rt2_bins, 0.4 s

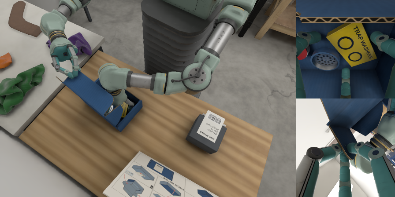R 606 -113 241, 42 90 -13, -89 38 -24, 0, tips 0 -8 146, 7 7 146, -5 1 145. L 567 6 20, 10 -1 -99, -47 88 -6, 93, tips 0 55 146, 47 -27 146, -47 -27 147. Base. Camera 711 298 731, -33 -26 -90, -60 80 -1

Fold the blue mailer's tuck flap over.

0 127 127 129 130 130 127 255 128 123 131 133 131 132 122 132 133 128 128 128 128 128 128 76 128 128 128 129 128 128 128 128 128 128 128 128
